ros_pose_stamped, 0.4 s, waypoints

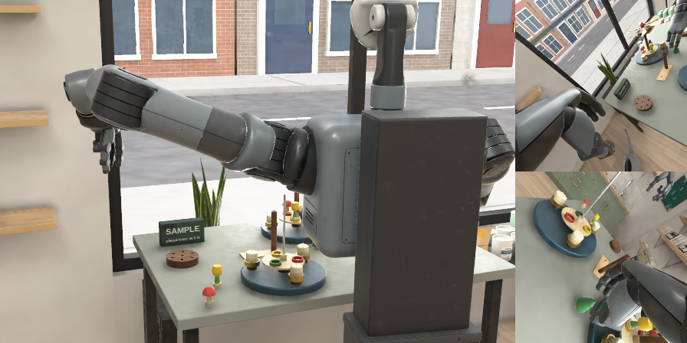R 620 -35 77, 20 4 -98, -17 98 1, 34, tips 17 22 123, 26 72 125, 6 72 125, -13 40 67. L 459 529 312, 0 0 -100, -96 27 -1, 48, tips 17 -15 124, 26 -79 125, 6 -79 125, -13 -40 67. Base. Camera -1096 447 670, 96 -17 -24, -17 -98 1
right_pose: {position: {x: 0.6199, y: -0.0346, z: 0.0772}, orientation: {x: -0.087, y: 0.991, z: 0.014, w: 0.102}}
right_gripper: {position: 0.0343}
right_thumb: {thumb_x: 0.0167, thumb_y: 0.0216, thumb_z: 0.1232}
right_index: {index_x: 0.0258, index_y: 0.0724, index_z: 0.1246}
right_middle: {middle_x: 0.0056, middle_y: 0.0722, middle_z: 0.1246}
right_ring: {ring_x: -0.0131, ring_y: 0.0403, ring_z: 0.0668}
left_pose: {position: {x: 0.4585, y: 0.5287, z: 0.3122}, orientation: {x: -0.605, y: 0.796, z: -0.003, w: 0.001}}
left_gripper: {position: 0.0478}
left_thumb: {thumb_x: 0.0170, thumb_y: -0.0147, thumb_z: 0.1237}
left_index: {index_x: 0.0265, index_y: -0.0789, index_z: 0.1250}
left_middle: {middle_x: 0.0056, middle_y: -0.0792, middle_z: 0.1251}
left_ring: {ring_x: -0.0131, ring_y: -0.0403, ring_z: 0.0667}
base: {forward: 0.0000, left: 0.0000, turn_left: 0.000}

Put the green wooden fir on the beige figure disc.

right_pose: {position: {x: 0.6199, y: -0.0346, z: 0.0512}, orientation: {x: -0.091, y: 0.990, z: 0.014, w: 0.102}}
right_gripper: {position: 0.0233}
right_thumb: {thumb_x: 0.0167, thumb_y: 0.0256, thumb_z: 0.1232}
right_index: {index_x: 0.0256, index_y: 0.0651, index_z: 0.1247}
right_middle: {middle_x: 0.0056, middle_y: 0.0646, middle_z: 0.1246}
right_ring: {ring_x: -0.0133, ring_y: 0.0402, ring_z: 0.0662}
left_pose: {position: {x: 0.4589, y: 0.5284, z: 0.3120}, orientation: {x: -0.605, y: 0.796, z: -0.002, w: 0.001}}
left_gripper: {position: 0.0488}
left_thumb: {thumb_x: 0.0162, thumb_y: -0.0137, thumb_z: 0.1237}
left_index: {index_x: 0.0268, index_y: -0.0792, index_z: 0.1249}
left_middle: {middle_x: 0.0056, middle_y: -0.0797, middle_z: 0.1250}
left_ring: {ring_x: -0.0133, ring_y: -0.0405, ring_z: 0.0655}
base: {forward: 0.0000, left: 0.0000, turn_left: 0.001}
